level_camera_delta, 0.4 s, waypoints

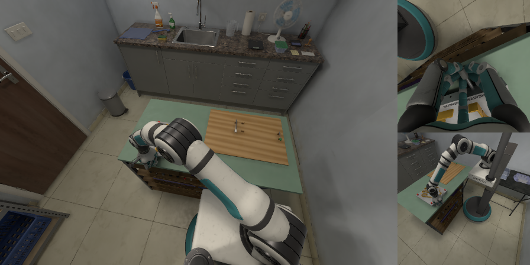R -296 846 371, -1 100 -6, 3 6 100, 21, tips 0 -18 146, 14 -3 146, 12 12 144, -14 15 145, -14 -5 147. Base. Head 12 54. Camera 1699, 0 81 58, 100 0 0

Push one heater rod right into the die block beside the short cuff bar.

R500500501504501499505t500497499i503498499m501503499r498503499l497499499
